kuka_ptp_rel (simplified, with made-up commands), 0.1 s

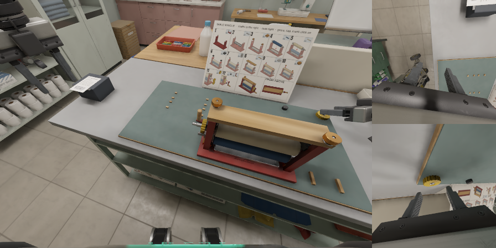R joints 63 83 -86 66 -35 33 -65, 503 -583 935, 75 18 -64, -23 97 0, 60. L joints 98 64 -76 100 -82 111 -87, 420 328 1119, 0 0 -100, 82 -57 0, 56. Torso joints 443. Base. Head 0 50. Camera 117 0 1311, 64 0 -77, 0 -100 0

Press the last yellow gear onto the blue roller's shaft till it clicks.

R: PTP_REL {A1 -1.14, A2 -0.72, A3 0.20, A4 -0.85, A5 1.63, A6 -0.38, A7 -1.68}
L: PTP_REL {A1 0.00, A2 0.05, A3 0.01, A4 0.05, A5 0.01, A6 0.00, A7 0.00}
